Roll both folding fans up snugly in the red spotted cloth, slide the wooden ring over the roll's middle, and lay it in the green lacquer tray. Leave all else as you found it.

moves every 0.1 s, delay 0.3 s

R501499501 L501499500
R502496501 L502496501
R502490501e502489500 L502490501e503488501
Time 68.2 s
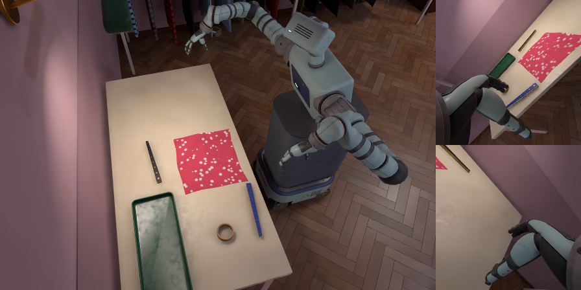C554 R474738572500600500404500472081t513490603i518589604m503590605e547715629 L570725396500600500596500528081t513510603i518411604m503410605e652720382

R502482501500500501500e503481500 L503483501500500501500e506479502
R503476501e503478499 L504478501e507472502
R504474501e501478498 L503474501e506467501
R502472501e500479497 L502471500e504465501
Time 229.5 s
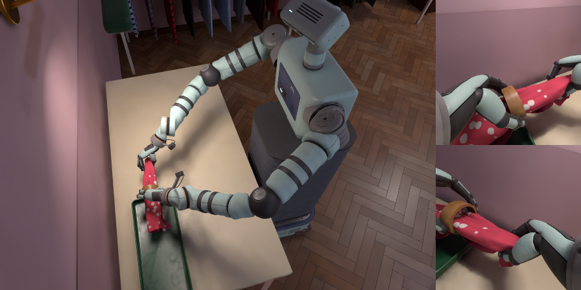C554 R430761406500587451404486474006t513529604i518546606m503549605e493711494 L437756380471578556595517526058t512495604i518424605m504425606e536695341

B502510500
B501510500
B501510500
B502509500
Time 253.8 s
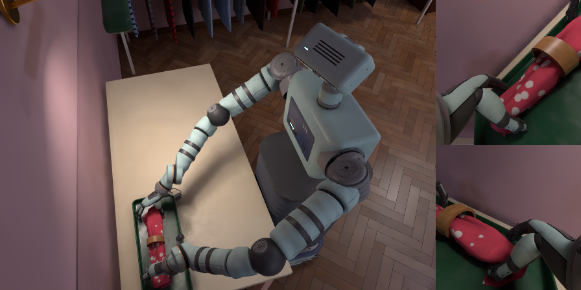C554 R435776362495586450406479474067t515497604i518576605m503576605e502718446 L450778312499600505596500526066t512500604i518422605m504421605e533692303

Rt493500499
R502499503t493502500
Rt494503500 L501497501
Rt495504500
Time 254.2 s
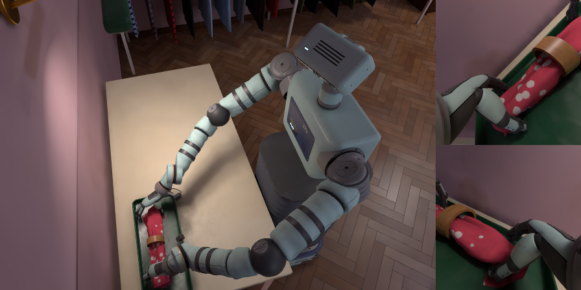C554 R435776362495586450406479474067t514497603i518576605m503576605e502718446 L450777312499600505596500526066t512500604i518422605m504421605e533691303

Rt496505500
R500499502 L502494499
Rt497504500 L502489498
R501494504 L503485497501500500500
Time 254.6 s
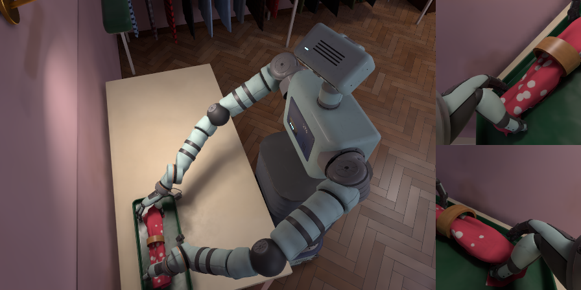C554 R435776362495586450406479474064t512499604i518576605m503576605e502718446 L450777312499600505596500526066t512500604i518422605m504421605e533691303

R501488507 L503482495
R501483509t502500501 L505478494503500503500
R501481511t504499501 L508475491506501505500
R503478512e491491520 L511477488510501507500e519488481
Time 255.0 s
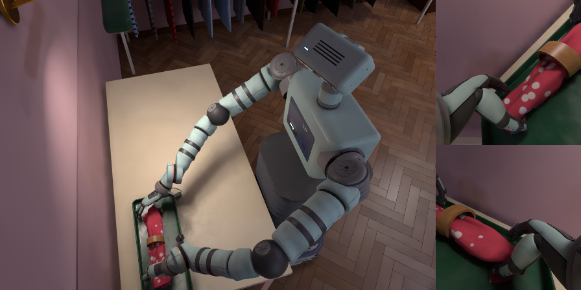C554 R435775363494587450406479474060t509503604i518576605m503576605e501718449 L451773310499600505596500526066t512500604i518422605m504421605e535687300

R503475514t502499500 L513479487513501510500e521491480
R503472517 L514481487514501511500
R505471518 L513481487514502510500
R504478514 L509486492510501507500
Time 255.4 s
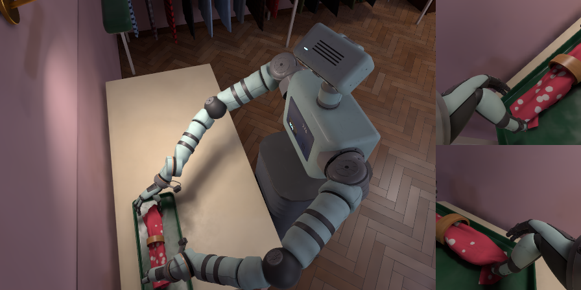C554 R435766368494586450406479474061t512503604i518576605m503576605e498715459 L453763306490598517596506526066t512500604i518422605m504421605e544682291

L504493498504500504500
hold
hold
hold
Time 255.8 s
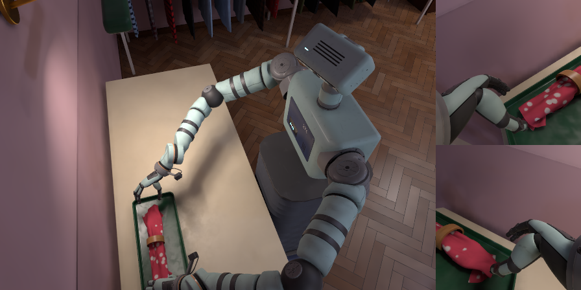C554 R436756374494586450406479475062t512502604i518576605m503576605e496713467 L457756301478592533596514526066t512500604i518422605m504421605e550679286

hold
L502498503
hold
L502499503
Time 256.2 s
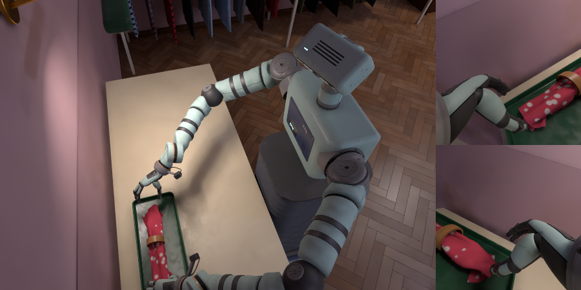C554 R436757374494586450406479474062t512502604i518576605m503576605e496713467 L457757301477592533596514526066t512500604i518422605m504421605e550679286

hold
hold
R514490510 L517491505
R527482519t500494500i500506500m500506500 L531483508t500506500i500494500m500494500
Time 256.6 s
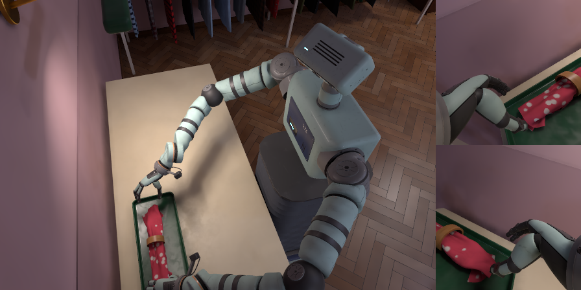C554 R436757374494586450406479474062t512502604i518576605m503576605e496713467 L457757301477592533596514526066t513500604i518422605m504421605e550679286

R532478522t500489500i499509501m500512500 L536477507t500510499i500492500m500489500
R532479522t501488499i499509500m500512500e504497531 L536477508i500492499
R531480522i500508499 L536480508i500495499
R527482520i500504499 L532483507
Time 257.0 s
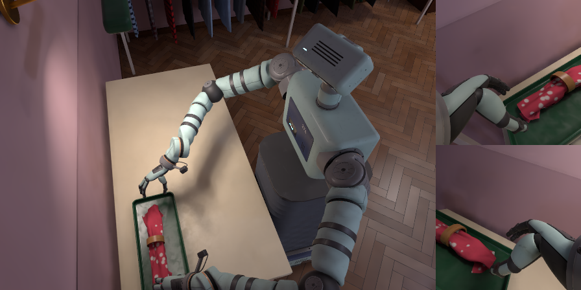C554 R447750381494586450406478475077t512495604i518584605m503584606e497714477 L469750304477592532595515526080t512507604i518414605m504414605e563680280

R517489513t500499500 L521489503
R498501493 L503499499 B500500500
hold
L501500499500500500500
